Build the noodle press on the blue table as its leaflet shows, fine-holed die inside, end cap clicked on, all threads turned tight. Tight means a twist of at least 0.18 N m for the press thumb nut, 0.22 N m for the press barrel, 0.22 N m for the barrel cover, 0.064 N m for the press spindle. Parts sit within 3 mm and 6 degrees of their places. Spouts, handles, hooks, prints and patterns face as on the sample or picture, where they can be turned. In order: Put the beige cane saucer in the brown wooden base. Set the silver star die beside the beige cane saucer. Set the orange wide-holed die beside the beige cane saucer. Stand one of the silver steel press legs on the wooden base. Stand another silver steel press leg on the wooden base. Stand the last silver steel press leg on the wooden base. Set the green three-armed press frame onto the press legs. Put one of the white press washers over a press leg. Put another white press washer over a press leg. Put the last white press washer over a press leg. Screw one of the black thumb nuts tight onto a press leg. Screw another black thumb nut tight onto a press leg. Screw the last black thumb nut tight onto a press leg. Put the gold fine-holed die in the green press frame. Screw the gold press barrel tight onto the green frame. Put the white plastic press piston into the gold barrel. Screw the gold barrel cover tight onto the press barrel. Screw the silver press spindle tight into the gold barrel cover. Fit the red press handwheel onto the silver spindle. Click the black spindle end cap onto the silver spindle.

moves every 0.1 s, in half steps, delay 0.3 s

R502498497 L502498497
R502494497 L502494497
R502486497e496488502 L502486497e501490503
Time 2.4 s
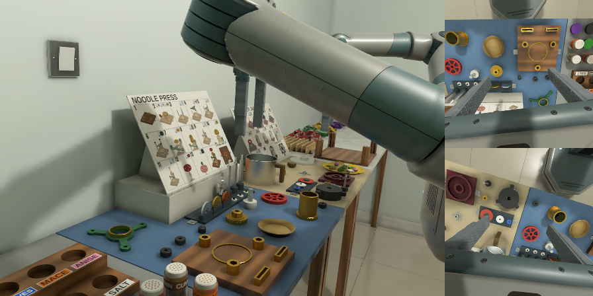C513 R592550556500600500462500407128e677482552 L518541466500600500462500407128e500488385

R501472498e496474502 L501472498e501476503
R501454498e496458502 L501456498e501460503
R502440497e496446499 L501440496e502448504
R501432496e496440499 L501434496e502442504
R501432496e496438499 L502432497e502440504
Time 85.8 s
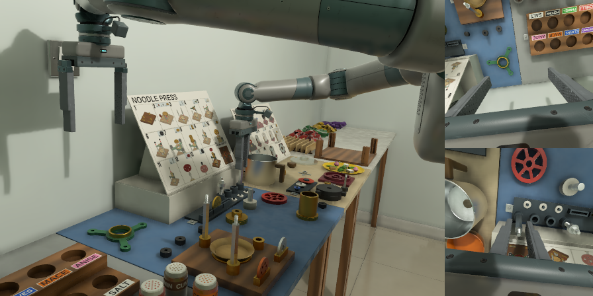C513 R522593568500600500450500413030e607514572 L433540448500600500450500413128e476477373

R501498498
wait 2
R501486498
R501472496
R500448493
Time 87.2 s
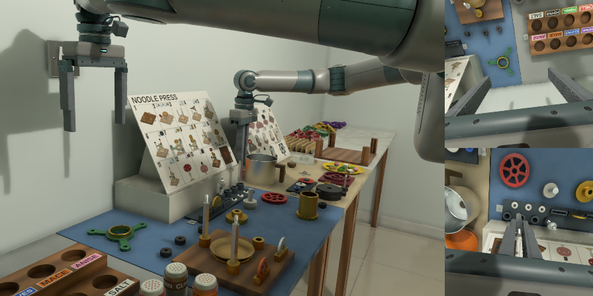C513 R521583558500600500450500413013e605511572 L433540448500600500450500413128e476477373

R481492349
R484494349
R489494350
R498494351
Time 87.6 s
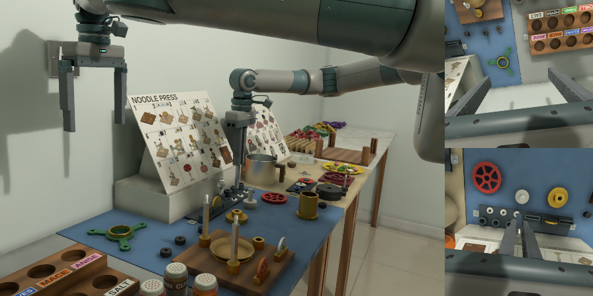C513 R517581536500600500450500414013e596512568 L433541448500600500450500413128e476477373

R508494350
R519496351e431518448
R526496351
R534498351
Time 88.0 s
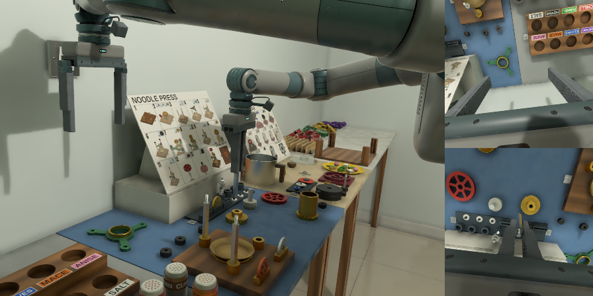C513 R515581513500600500450500414013e585515562 L433541448500600500450500413128e476477373

R535498352
R538498352
R537496353
R536496358
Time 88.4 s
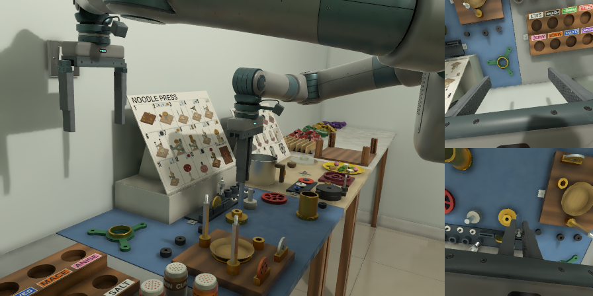C513 R518581491500600500450500413013e575518554 L433541448500600500450500413128e476477373

R535498367
R530498392
R524498419
R514496454
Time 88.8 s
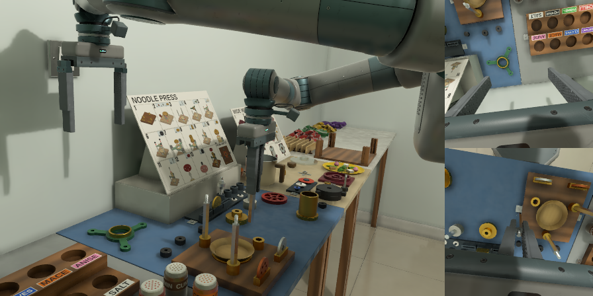C513 R524581465500600500450500413013e564522542 L433541448500600500450500413128e476477373

R509498477
hold
hold
hold
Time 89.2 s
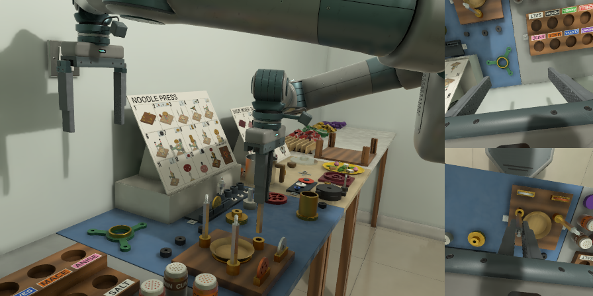C513 R527581453500600500450500413013e556525532 L433541447500600500450500413128e476477373

R502496501
hold
R502496504
hold
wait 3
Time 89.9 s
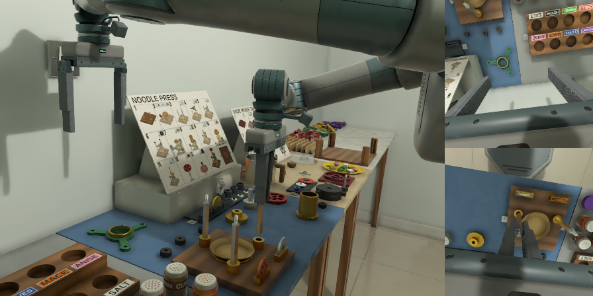C513 R527581452500600500450500413013e556525531 L433541447500600500450500413128e476477373

R503502502
R503508502
R504512501
R503514499
R503514499
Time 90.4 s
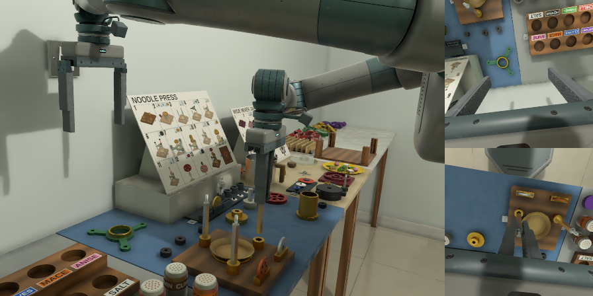C513 R527581453500600500450500413013e556525531 L433541447500600500450500413128e476477373

R503514499
R503518499
R503522499e503506502
R503524499
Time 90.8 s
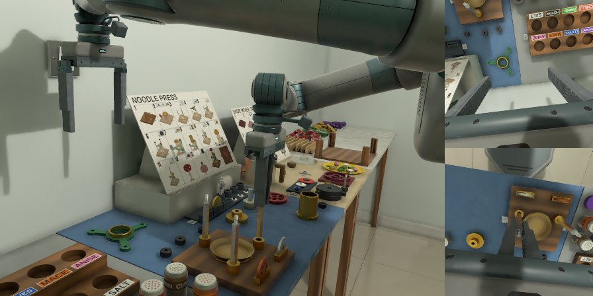C513 R527583453500600500450500413013e557527531 L433541448500600500450500413128e476477373

R503526499
R502526501
R502530501
R502530501
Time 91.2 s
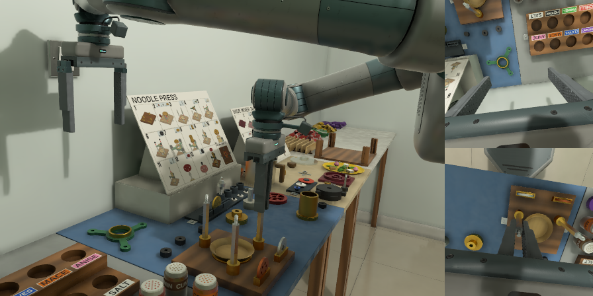C513 R527586453500600500450500413013e557528531 L433541447500600500450500413128e476478373

R502526501
hold
hold
hold
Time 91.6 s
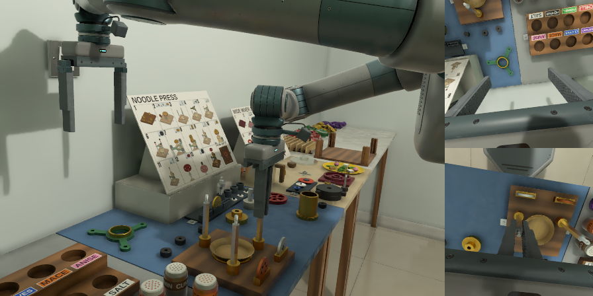C513 R527590453500600500450500413013e558530531 L433540447500600500450500413128e476478374

hold
R502506501
R502502501502500501517
hold
hold
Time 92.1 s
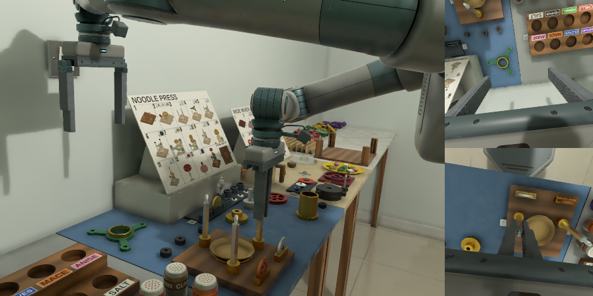C513 R527591453500600500450500413013e558530531 L433540447500600500450500413128e476478374

hold
hold
R504496501
hold
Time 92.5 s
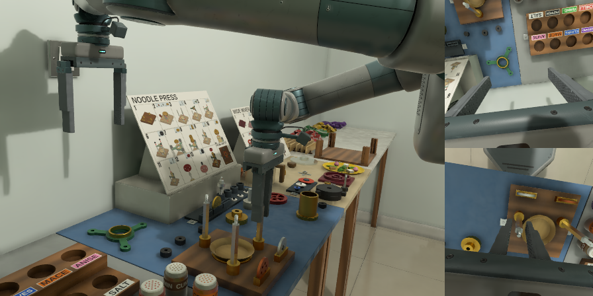C513 R527591453500600500450500413030e558530531 L433541448500600500450500413128e476478374

hold
R503488499 L504510505500500500460
R503474499 L506524509500500500460
R503450499 L509554518500500500460
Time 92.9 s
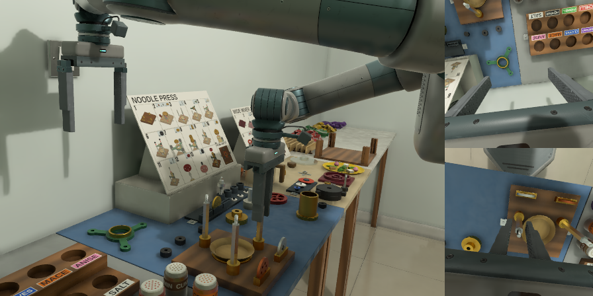C513 R527591453500600501450500413030e558530531 L433540447500600500450500413128e476478373

R502428501 L512580528500500500483
R502414508e480424518 L514606536
R503414521e487410533 L515618542
R503430553 L517626543
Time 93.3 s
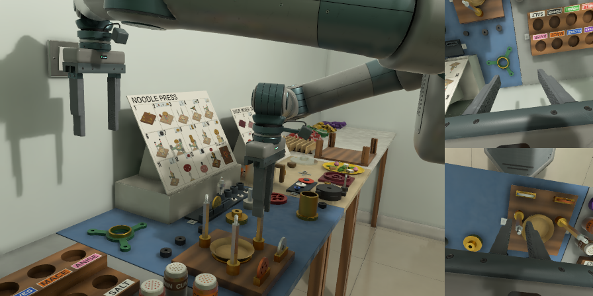C513 R527587453500600500450500413030e557529531 L433545449500600500450500413075e476479374

R506452587 L516628545
R507474618 L517630546
R508488638 L517628546
R508496648 L517628546
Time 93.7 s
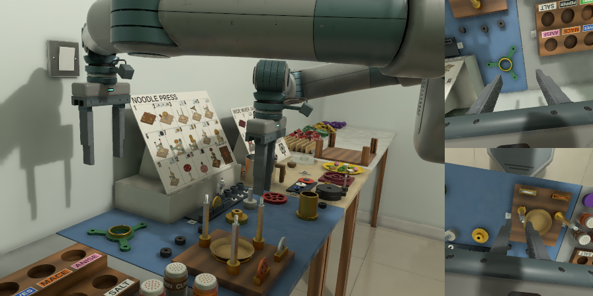C513 R527575457500600501450500413030e555517534 L435563455500600500450500413076e476488380

R506498651 L517628543
R506498651 L515624542
R506498651 L516616537
R506500647 L513592531
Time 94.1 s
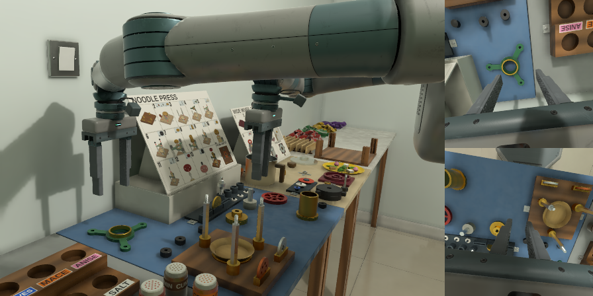C513 R528573478500600500450500413030e567513549 L437584462501600500450500413076e478500387

R506500640e593480559 L510566521
R506500613e571484541 L505536511
R504498583e550482529
R502498547e529494515
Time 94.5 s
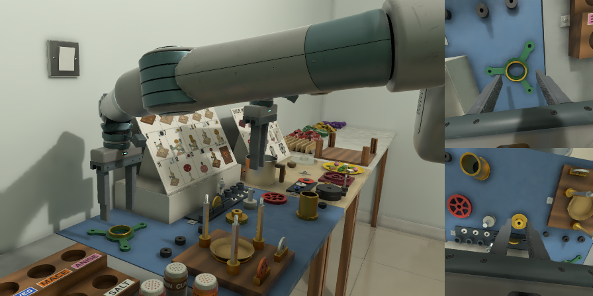C513 R528573501500600500450500413030e583510562 L439601468501600500450500413076e482511397

Re513498506 L501500498
hold
hold
R501498498500500500500
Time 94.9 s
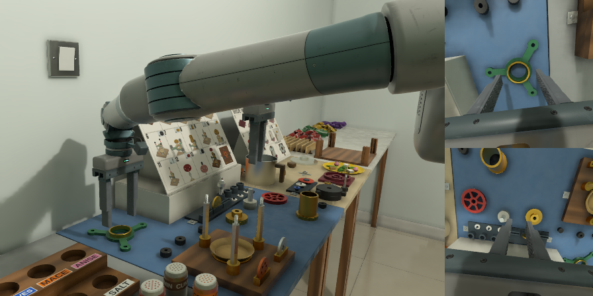C513 R529573513500600500450500413030e594508568 L439604469500600500450500413076e483513399

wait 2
L502500497
L502506497
L504518498
L504528498
L506534499500502500500
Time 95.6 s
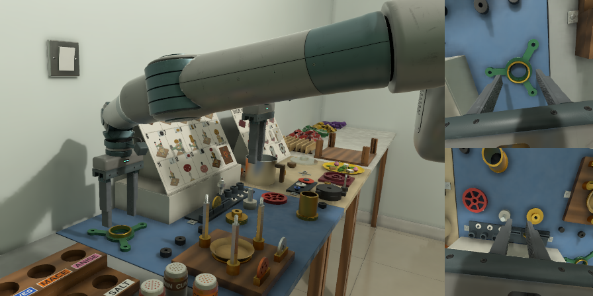C513 R529573515500600500450500413030e594508568 L439605469500600500450500413076e484513400

L504536498
L504530498
L502522497
hold
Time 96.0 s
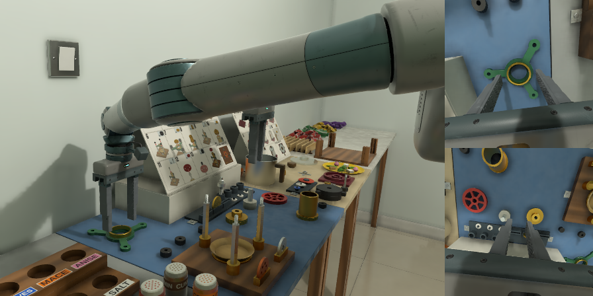C513 R529573514500600500450500413030e594508568 L439608470500600500450500413076e485516401

hold
hold
L504498498500500500464
hold
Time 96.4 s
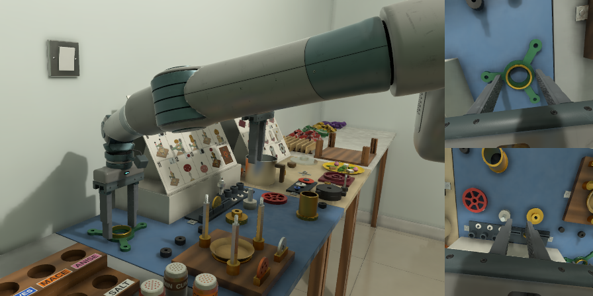C513 R529573514500600500450500413030e594508568 L439613469500600500450500414076e486518402

hold
hold
hold
hold
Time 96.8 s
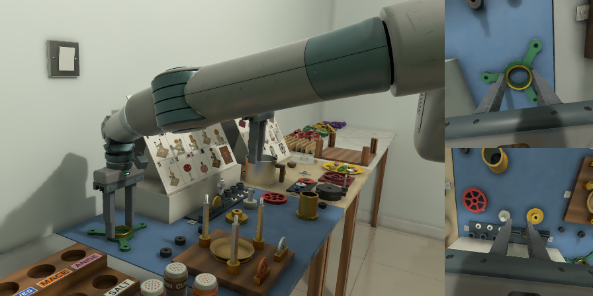C513 R529573514500600500450500413030e594508568 L440613469500600500450500414057e486518402

L504478498
L508456496
L525428488500504500500
L551406479500510500500
L575394469500514500500
L591388463500518500500
L597388460500520500500
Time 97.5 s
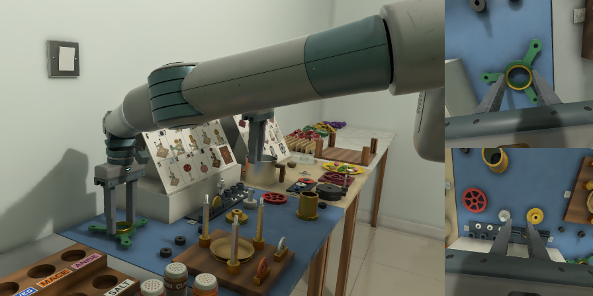C513 R528573515500600500450500413030e594508568 L441609469500600500449500414057e484515400

L600390459499520497500
L602390460499520497500
L602394460499520497500
L606404458498520499500
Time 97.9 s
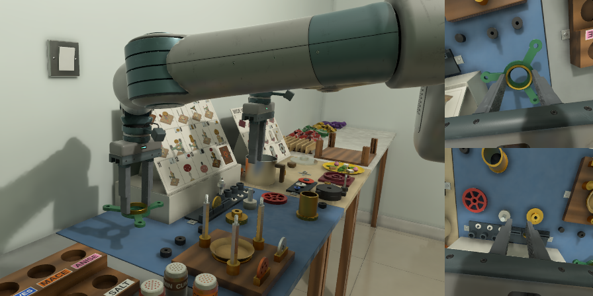C513 R529573514500600500450500413030e594508568 L452593465499600500442500418057e478505385

L611418457498520499500e493448457
L618438455498520499500
L625458452499520497500
L633480447499520497500
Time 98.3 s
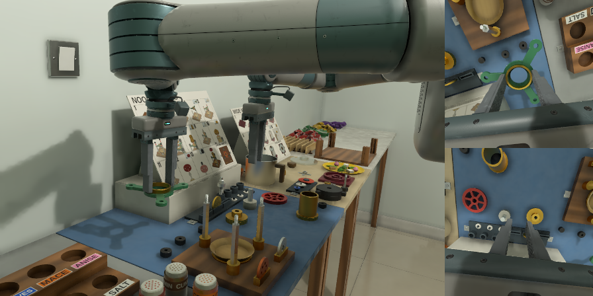C513 R528573514500600500450500413030e594508568 L466578460499600501435500424057e476496375

L637496448499518497500
L637506448498518499500
L632510452498518499500
L607508459498516499500
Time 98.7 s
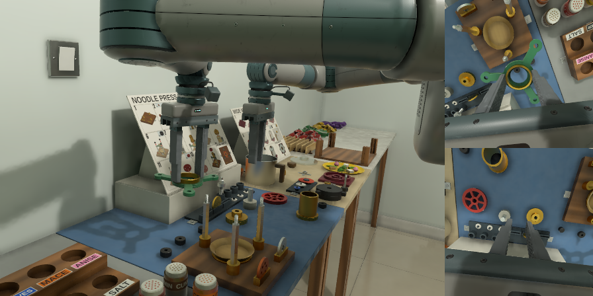C513 R529573514500600500450500413030e594508568 L486569452499600500426500432057e475491368

R503498499 L580506467
L548502479499506497500
hold
hold
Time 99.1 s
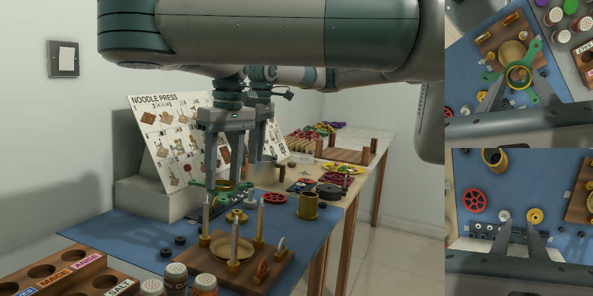C513 R529573514500600500450500413030e594508568 L503570446499600500421499439057e475492367

hold
L503498499
hold
hold
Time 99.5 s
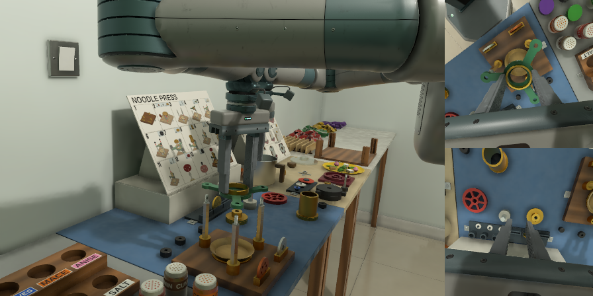C513 R529573514500600500450500413030e594508568 L511571443500600500419500442057e475493367

hold
L501498498
L501500498
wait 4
L501502498
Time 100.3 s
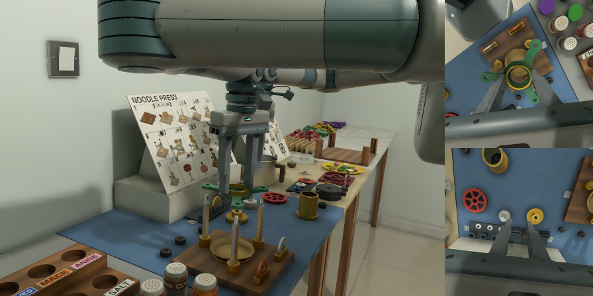C513 R529573514500600500450500413030e594508568 L511571443500600500419500442057e475493367

L501508498
L501512498
L501514498
L503514499
L503514499
L503512499
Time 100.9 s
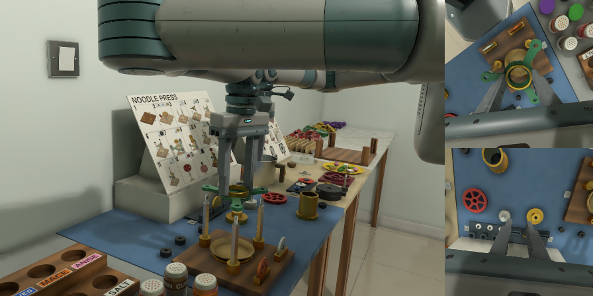C513 R529573514500600500450500413030e594508568 L511572443500600500419500442057e475494367

L501510498
L501510498
L501508498
hold
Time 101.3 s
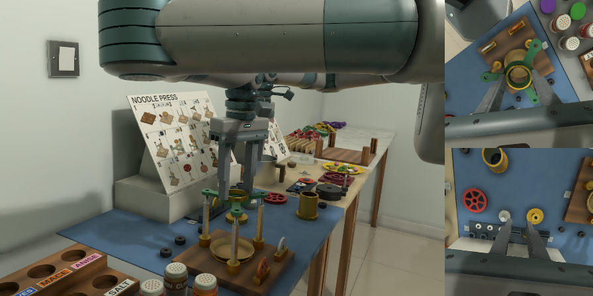C513 R529573514500600500450500413030e594508568 L511575443500600500419500442057e475496367

hold
hold
hold
L501500498
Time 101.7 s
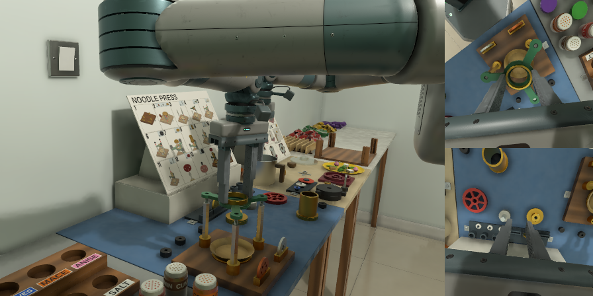C513 R529573514500600500450500413030e594508568 L511577443500600500419500442057e475497367

L501506498
L501512498
L501518498e502510504
L501518498e502510504
L501514498e502508504
Le500504500
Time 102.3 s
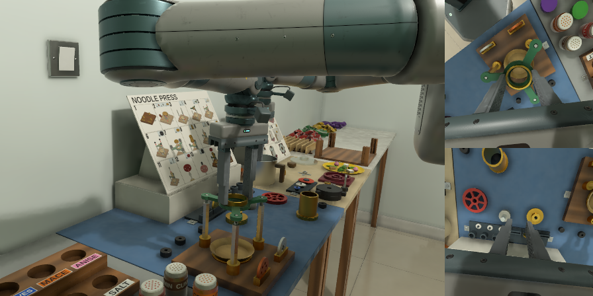C513 R529573514500600500450500413030e594508568 L511577443500600500419500442057e475498367

L503504499
hold
hold
hold
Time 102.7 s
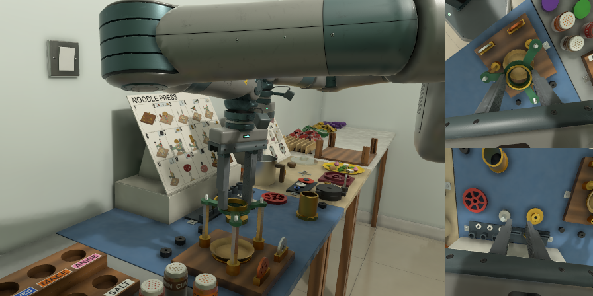C513 R529573514500600500450500413030e594508568 L511580443500600500419500442057e476499367

L501502498500500500513
hold
hold
hold
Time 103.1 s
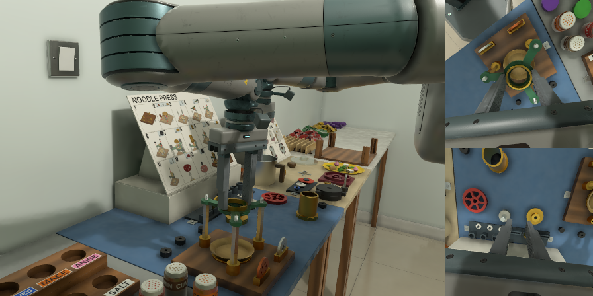C513 R529573514500600500450500413030e594508568 L511580443500600500419500442062e476499367

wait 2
R498506503 L504482498
R494518513 L499468497
R485540529 L480456491502492501500
R478560546 L455454481502482501500
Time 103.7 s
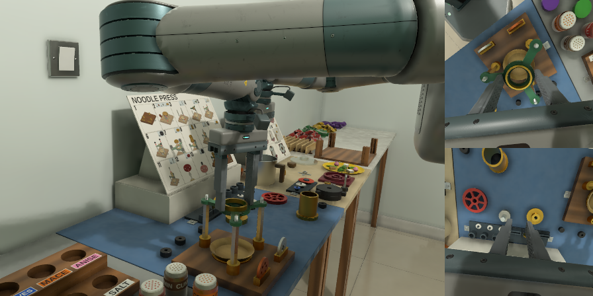C513 R529573514500600500450500413030e594508568 L511581443500600500419500442070e476499367

R471580560 L424464470500470500500
R466590568 L400476459500462500500
R465596573e503534492 L383486452500456500500
R464598575 L375490449500452500500
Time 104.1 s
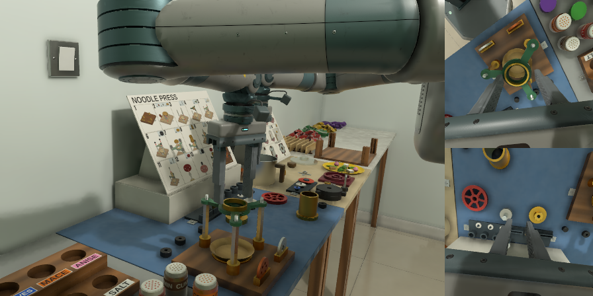C513 R527576517500600500450500413030e595510568 L510577443500600500420500440070e475496365

R466594571 L373492448500452500500
R468586568 L372492449499452502500
R476568554 L372492449499452502500e508492452
R481548538 L372492449499450502500e507490461
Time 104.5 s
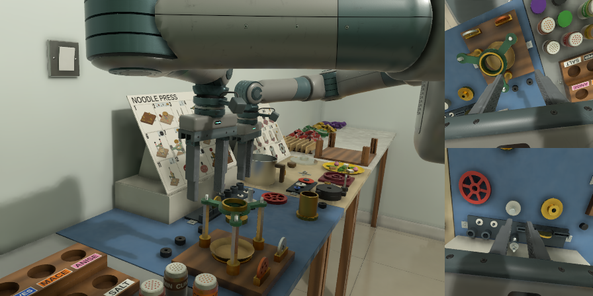C513 R522590527501600499450500413030e596516567 L495573437500600500433500426070e476494353

R490528522 L372492449501450503500
L375494449501452503500
L380494449501454503500
L388494455499456502500
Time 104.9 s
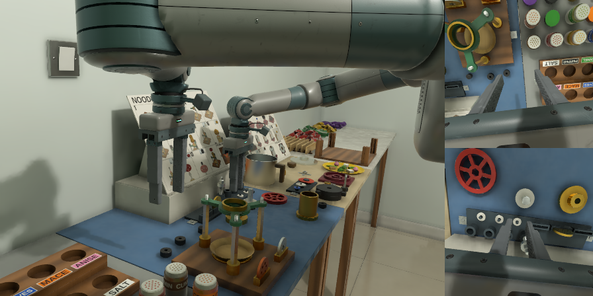C513 R517603537501600499450500413030e596520565 L475572429501600500454500411070e477492344

L411494464500464500500
L436494473500474500500
L464496485
hold
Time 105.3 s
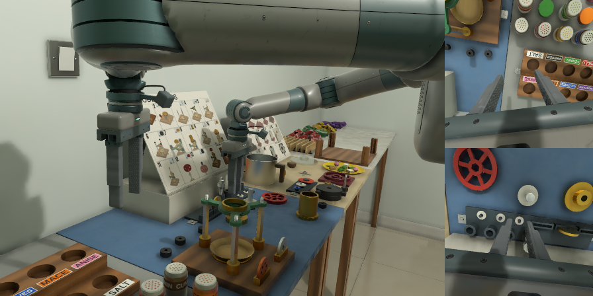C513 R516606539500600500450500413030e596521565 L453571421500600500481500402070e478492340

L495498497
hold
hold
hold
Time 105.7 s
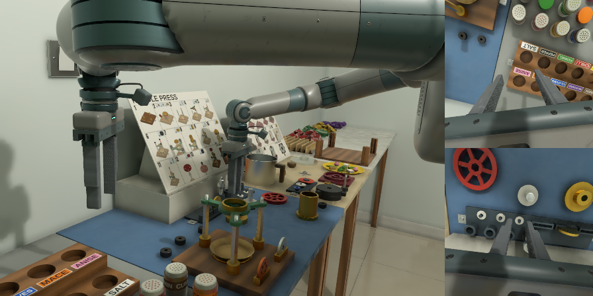C513 R516606539500600500450500413030e596521565 L445571418501600500492500400070e478492340

hold
R501498498
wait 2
R501502498
R502506497
R502516497
R504524498
R503530499
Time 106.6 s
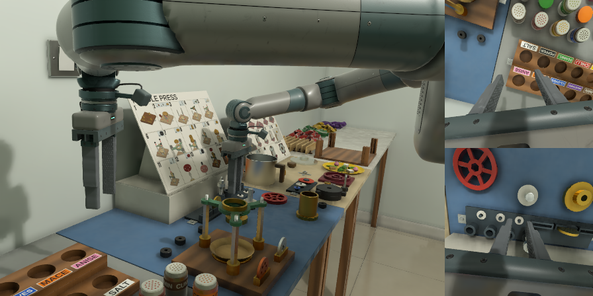C513 R516606539500600500450500413030e595521565 L445571418500600500493500400070e478492340

R501532498
R501528498
R501520498
hold
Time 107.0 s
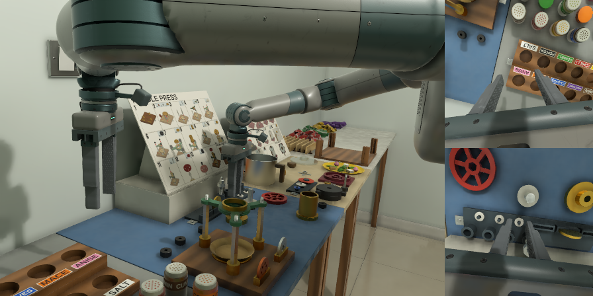C513 R516609539500600500450500413030e595523565 L445571418500600500493500400070e478492340

hold
R503500499
R503500499500500500470
hold
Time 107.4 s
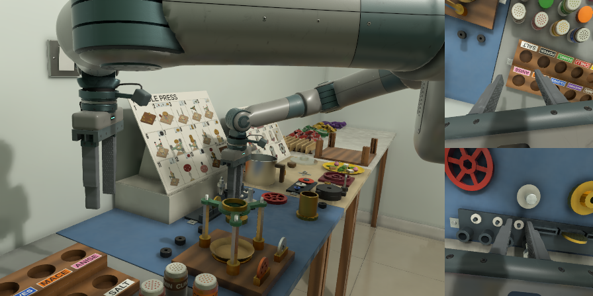C513 R516613539500600500450500413030e595525564 L445571418500600500493500400070e478492340

hold
hold
hold
hold
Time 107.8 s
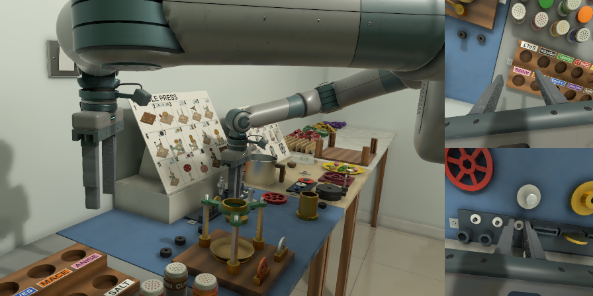C513 R516613539500600500450500413021e595525564 L445571418500600500493500400070e478492340

R501486498
R502470497
R501446488
R501428474e488466507
R498424443
R498428411
R496436386
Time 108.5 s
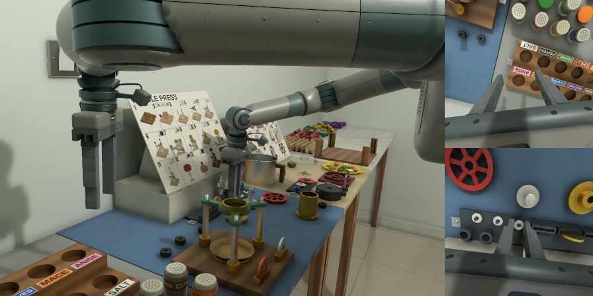C513 R516611539500600500450500413021e595524564 L444571418500600500493500400070e478492340

R496440371
R495440366
R494442363e428490460
R496442364e424488455
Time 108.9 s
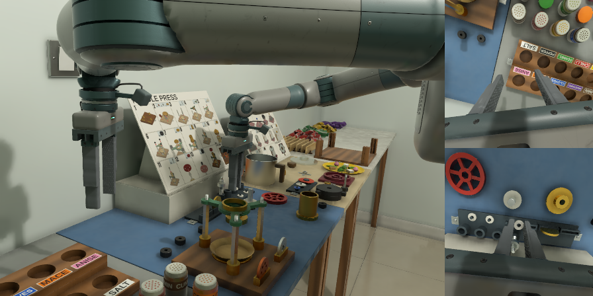C513 R515599528500600500450500413021e592520564 L445571418500600500493500400070e478492340

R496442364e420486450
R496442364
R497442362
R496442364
